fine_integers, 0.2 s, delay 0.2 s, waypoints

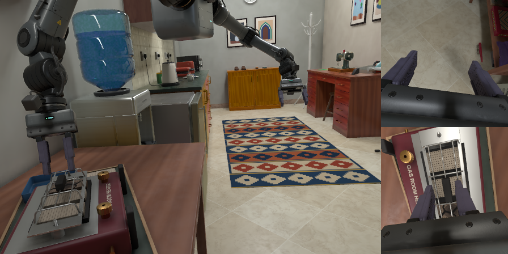R -66 -745 164, 21 -27 -94, -80 -61 0, 38. L 443 139 140, 14 -73 -67, -99 -16 -3, 94. Base. Camera 403 -1167 378, -33 91 -25, 94 32 -8
-6561,-74469,16410,26467,-13129,4614,3783,44273,13932,13958,18890,-16192,8618,9400,0,0,0

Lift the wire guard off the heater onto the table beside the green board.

-7127,-74353,16415,26447,-13105,4640,3783,44342,13913,14027,18890,-16193,8625,9400,-28,-18,8
